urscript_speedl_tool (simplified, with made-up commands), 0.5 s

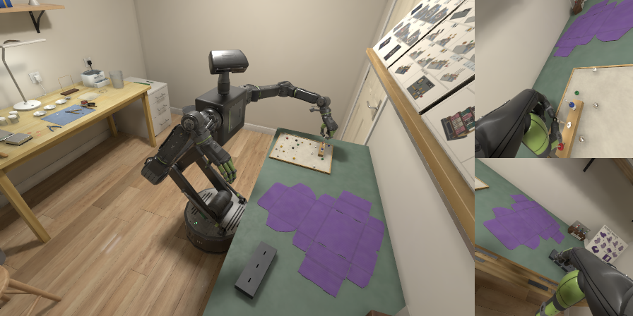R -30 584 681, 0 100 0, 89 0 -45, 96, tips 15 -12 123, 21 106 124, 4 106 125, -13 107 122, -28 104 102. L 593 734 1227, 0 100 0, -47 0 88, 1, tips 18 -34 106, 19 -57 107, 6 -44 64, -10 -42 58, -22 -41 52. Base. Camera 835, 4 60 80, 100 -6 0

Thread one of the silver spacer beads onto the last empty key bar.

right: speedl(in_tool([0.000, 0.000, 0.000, 0.00, 0.00, 0.00]), a=5)
right: rq_move(0)
right: set_thumb([0.000, 0.000, 0.000])
right: set_index([0.000, 0.000, 0.000])
right: set_middle([0.000, 0.000, 0.000])
right: set_ring([0.000, 0.000, 0.000])
right: set_little([0.000, 0.000, 0.000])
left: speedl(in_tool([0.000, -0.001, 0.003, 0.00, 0.00, 0.00]), a=5)
left: rq_move(255)
left: set_thumb([0.000, 0.000, 0.000])
left: set_index([0.000, 0.000, 0.000])
left: set_middle([0.000, 0.000, 0.000])
left: set_ring([0.000, 0.000, 0.000])
left: set_little([0.000, 0.000, 0.000])
set_base([0.000, 0.000, 0.000])
